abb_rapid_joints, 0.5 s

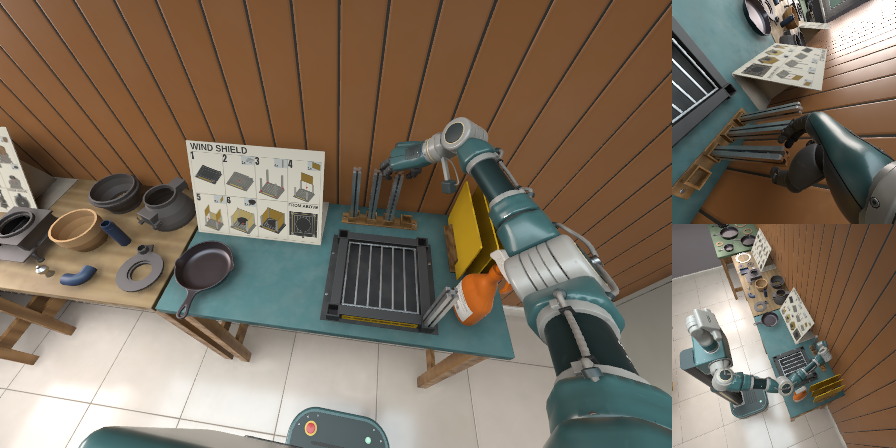R joints 61 20 -49 51 82 -62 -88, 732 -71 1026, 44 1 -90, -3 100 -1, 38, tips 15 21 124, 23 73 125, 7 73 125, -10 40 65, -21 39 59. Torso joints 846. Base. Camera 129 9 1560, 60 10 -79, 17 -99 0
MoveAbsJ [61.4,19.9,-48.9,50.7,81.7,-61.9,-88.3], vmax, fine, tool0;
g_MoveTo 37.6;
Set_thumb [14.5,20.7,124.0];
Set_index [23.3,73.3,125.3];
Set_middle [6.6,73.3,125.4];
Set_ring [-9.7,39.7,65.5];
Set_little [-21.4,39.1,59.3];
Set_torso [846.4];
Set_base [0.0,0.0,0.0];

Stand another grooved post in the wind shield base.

MoveAbsJ [61.5,19.7,-48.9,50.3,81.7,-61.9,-88.5], vmax, fine, tool0;
g_MoveTo 20.7;
Set_thumb [14.5,30.3,124.0];
Set_index [23.3,63.0,125.3];
Set_middle [6.6,62.5,125.4];
Set_little [-21.0,38.4,58.6];
